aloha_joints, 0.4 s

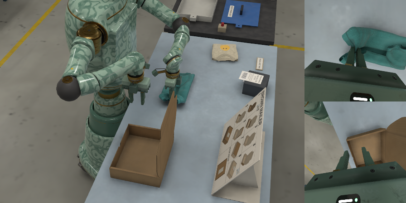R joints 88 83 -83 143 -127 109 -67, 295 -313 224, 1 0 -100, 100 4 1, 39. L joints 67 5 -88 92 96 -109 125, 373 -50 66, -1 -1 -100, -6 100 -1, 7. Torso joints 358. Base. Camera 796 -1519 1366, -25 71 -66, 95 33 -1
[1.172, 0.085, -1.541, 1.609, 1.684, -1.897, 2.187, 0.06, 1.530, 1.449, -1.444, 2.498, -2.215, 1.909, -1.174, 0.36, 0.358, 0.000, 0.000, 0.000]

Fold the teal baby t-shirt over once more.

[1.200, 0.225, -1.505, 1.789, 1.714, -1.887, 2.203, 0.05, 1.529, 1.449, -1.444, 2.498, -2.215, 1.909, -1.175, 0.36, 0.358, 0.000, 0.000, 0.000]
